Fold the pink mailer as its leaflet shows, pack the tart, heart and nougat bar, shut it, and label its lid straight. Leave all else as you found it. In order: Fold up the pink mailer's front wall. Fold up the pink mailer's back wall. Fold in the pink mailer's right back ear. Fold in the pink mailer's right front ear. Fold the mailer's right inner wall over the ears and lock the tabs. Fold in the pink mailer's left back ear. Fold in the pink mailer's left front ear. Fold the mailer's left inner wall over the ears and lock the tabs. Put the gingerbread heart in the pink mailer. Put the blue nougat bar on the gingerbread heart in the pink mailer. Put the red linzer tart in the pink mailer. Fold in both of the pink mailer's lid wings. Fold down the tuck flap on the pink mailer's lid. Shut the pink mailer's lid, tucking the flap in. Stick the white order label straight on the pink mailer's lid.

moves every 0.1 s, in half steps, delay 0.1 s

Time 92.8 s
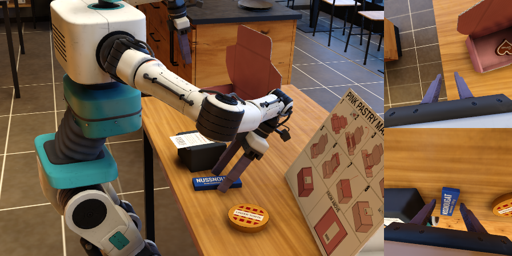C526 R519677533445583491515500401077e515605478 L497643696519598509525504403040e417594720

hold
hold
R500500500500500500465
hold
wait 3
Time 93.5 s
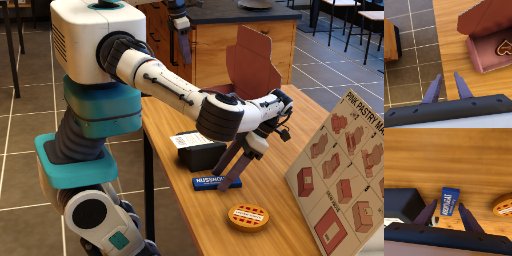C526 R519677533445583491515500401058e515605478 L497643696519598509525504403040e417594720

hold
R500500500500500500495
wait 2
R500486500
R500470500
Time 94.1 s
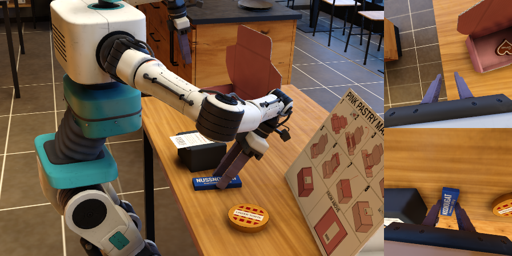C526 R519677533445583491515500401043e515605478 L497643696519598509525504403040e417594720

R498450501
R497434505500496500500
R486432517500486500500e513484510
R468438531500476503500e526492525
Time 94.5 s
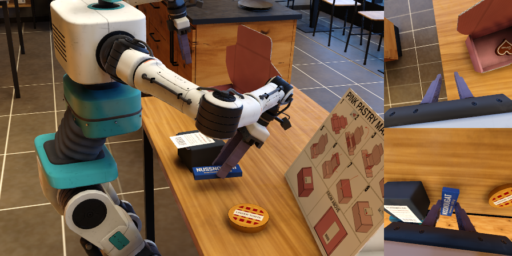C526 R519667533446583491517500401043e514602477 L497643696519598509525504403040e417594720

R453438546500466503500e540498542
R442436558500458503500e555492564
R437432562500452500500e563466580
R437432565501452502500e564438595
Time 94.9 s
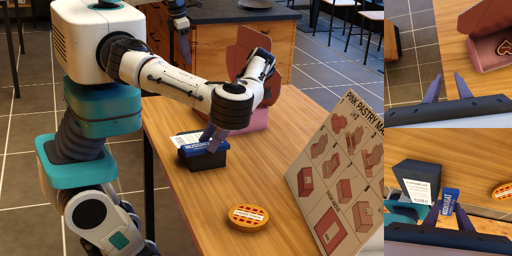C526 R509653543449583477541500409043e523600486 L497643696519598509525504403040e417594720

R437434565500452503500e556416609
R438436566500450503500e543398625
R446442570501444502500e528410642
R458450575501438502500e512424650
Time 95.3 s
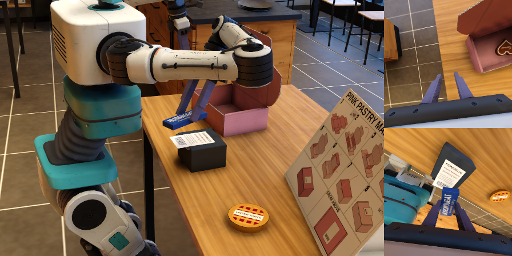C526 R495638557462583459573499432043e535583511 L497643696519598509525504403040e417594720

R474466576500438503500e490424645
R488480574501438502500e469420629
R500490570503436503500e455424609
R509496568501436502500e445432597
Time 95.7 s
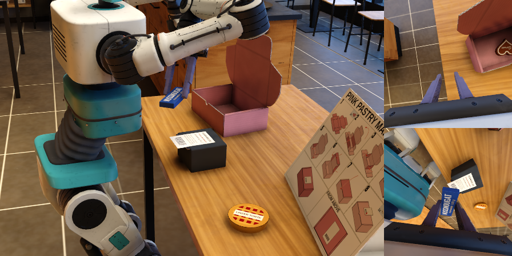C526 R489630573486583445596499474043e533565544 L497643697519598509525504403040e417594720

R513500567503436500500e437438585
R513500567503434500500e439452573
R513500567502434499500e440462562
R513500567500436500500e441464551
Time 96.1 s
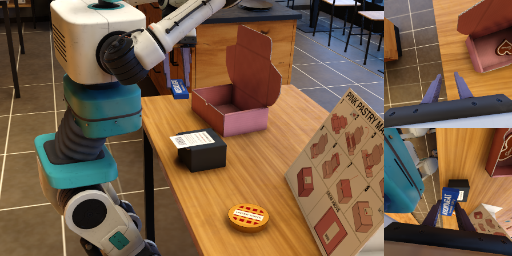C526 R491629588513583445597500524043e520552563 L497643697519598509525504403040e417594720

R512500565501436502500e449472539
R513500564501436502500e467490529
R521504563500434500500e485504523
R529508561500434500500e497508513
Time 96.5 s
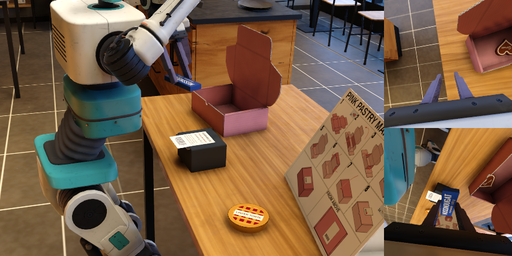C526 R494629603538583458574500567043e509547573 L497643696519598509525504403040e417594720

R541516560501436502500e512510498
R557524557501436502500
R573534551502438499500
R584542545502440499500
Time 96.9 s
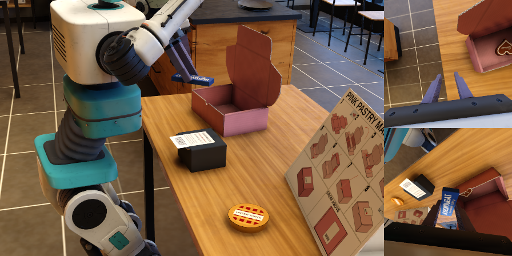C526 R503633616553583482532501595043e511549574 L497643697519598509525504403040e417594720

R591544542500442500500
R594544539500444500500
R590544537500446500500
R581540532501452502500
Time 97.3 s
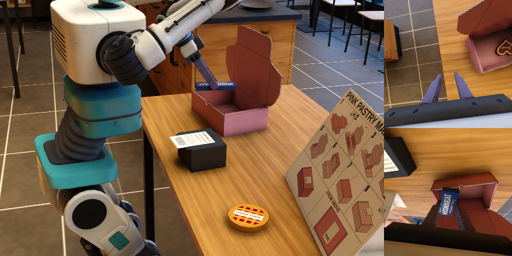C526 R523642626556583507487501599043e522556564 L497643696519598509525504403040e417594720

R561530525503464500500
R541520515502476499500
R522510508
R508502501500498500500
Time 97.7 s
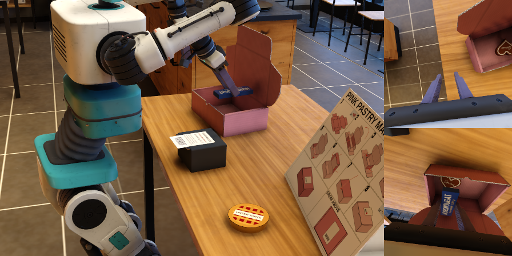C526 R536650632551583523459500591043e530563554 L497643696519598509525504403040e417594720

hold
hold
hold
R498522501
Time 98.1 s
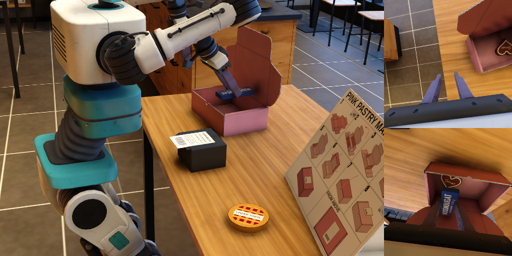C526 R538650632551583523458500591043e530563554 L497643696519598509525504403040e417594720

R498546501
R500562500
R502568499
R500564500
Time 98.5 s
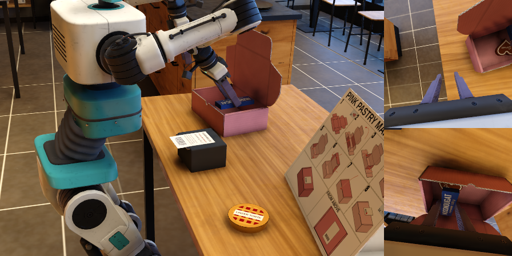C526 R538661632551583523458500591043e531568556 L497643697519598509525504403040e417594720

R498552501
R499538498
R499524498
R500512500
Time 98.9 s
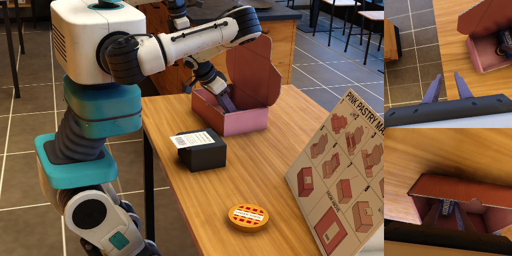C526 R537672632551583523458500591043e532577560 L497643696519598509525504403040e417594720

hold
hold
hold
R500500500500500500511
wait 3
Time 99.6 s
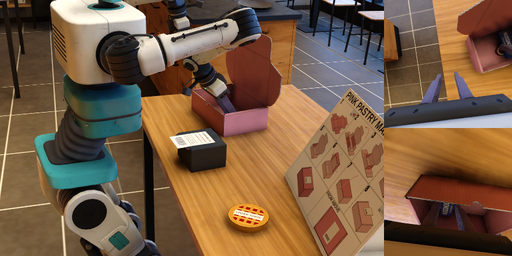C526 R537673632551583523458500591043e532577560 L497643696519598509525504403040e417594720

hold
hold
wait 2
R500484500
R500464500
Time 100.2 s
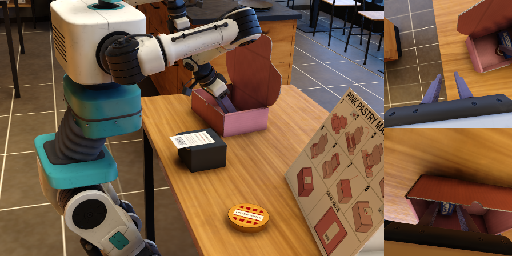C526 R537672632551583523458500591054e532577560 L497643696519598509525504403040e417594720

R500448500e496462485
R500436500e492454484
R500424500
R500420500
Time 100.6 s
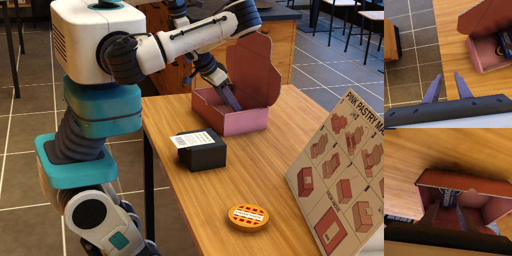C526 R537661632551583523458500591054e531569557 L497643696519598509525504403040e417594720

R500434500
R502454499
R500478500
R500494500
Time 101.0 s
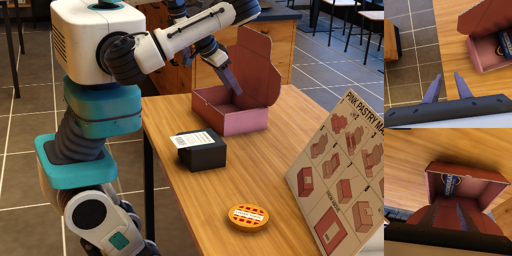C526 R537647632551583523458500591054e530562553 L497643696519598509525504403040e417594720

hold
hold
B498500495
B494500482
B489500465
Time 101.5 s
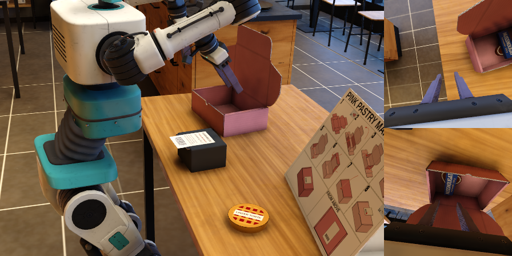C526 R538646632551583523459500591054e529561552 L497643696519598509525504403040e417594720

R500500497 L502498499 B484501450
L503498497 B481501443
B481501443
B483501450
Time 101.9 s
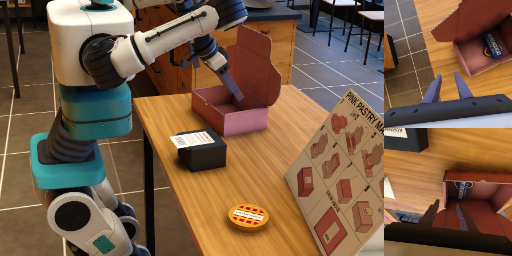C526 R537646613554583516472500596054e518561535 L506643682520598506511504401040e431594717

R500500500 B487501462
L498502501 B494500480
R501500502 L500502503
R503500503 L501502504
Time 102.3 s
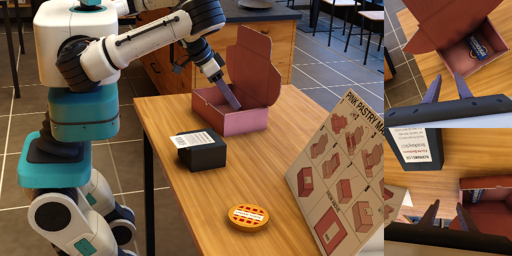C526 R534646597555583509483500599054e506561522 L512643670521598504499504400040e441594713

R500500503
hold
hold
hold
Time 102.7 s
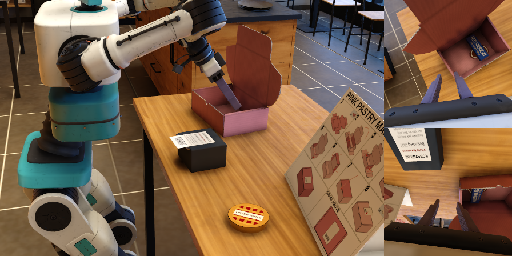C526 R535646598555583509483500599054e507561523 L512643670520598504500504400040e441594714

R502500499502502499540
R510502487507512496540
R518504472516526495540
R529504456525540490540
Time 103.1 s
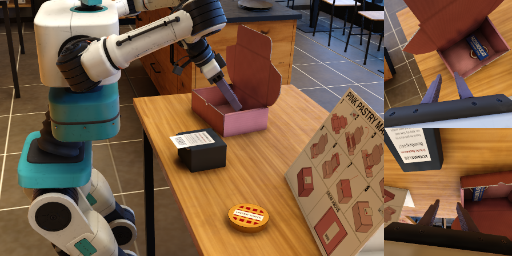C526 R536646596557581509490496599054e507562522 L512643671521598503500504400040e441594714

R535506445530550486540
R538508443533554486540
R538506443533556486532
R534506441533556486500
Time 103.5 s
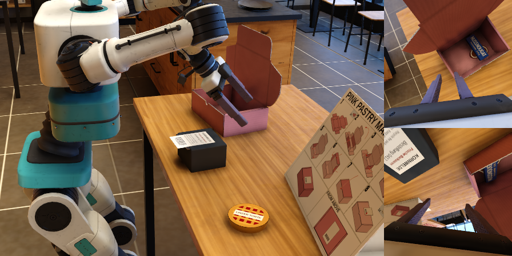C526 R544648584567574503526472592121e508566515 L512643670521598503499504400040e441594714

R530508442534556485500
R526508440533558483500e506522485
R520506439531556485500
R516506440533556486500
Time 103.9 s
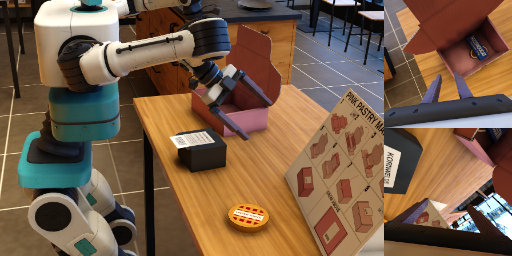C526 R551649571574566491556446563125e509572510 L512643670520598503499504400040e441594714

R512508441534556485500
R506506441534556485500
R502506442533556486500
R502506442533556486500
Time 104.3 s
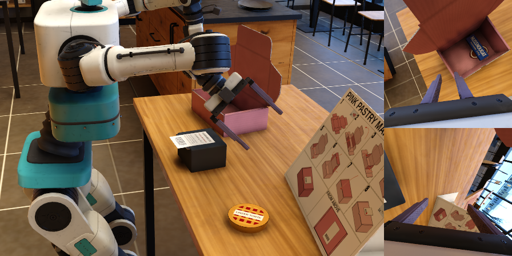C526 R553651557574563475567428519125e510579505 L512643670520598503499504400040e441594714

R502506442531556485500e499522480
R500508440531556485500e497520474
R500508440534556485500e494522474
R502506439534556485500
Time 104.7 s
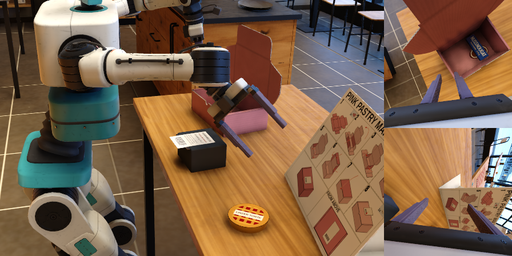C526 R553652544567563461557423472125e510585500 L512643670521598503499504400040e441594714

R500506440533556486500
R499508442533556486500
R499508442533556486500e486498467
R495506440533554486500e481488461
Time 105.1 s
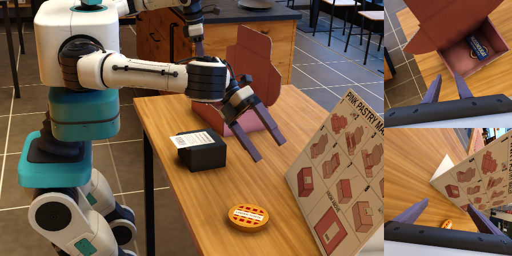C526 R553654531554568451527431433125e507590492 L512643670520598503499504400040e441594714

R490504441533554483500e478500454
R486508442534556485500
R482508440533556486500
R476508439533556486500
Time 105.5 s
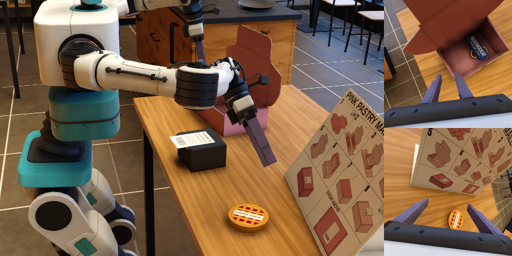C526 R551655517541576449486450414125e502589482 L512643670521598503499504400040e441593714

R470506442534556485500
R465506441533554486500
R463506442533554486500
R463508442533554486500
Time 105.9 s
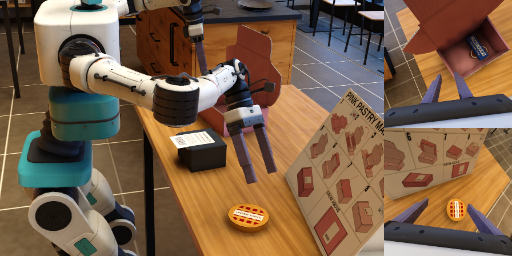C526 R544657504529585455446476419125e492592469 L512643670520598503499504400040e441594714

R464510444531552487500
R472522456524540491500
R480536470515528493500
R492544484507514496500
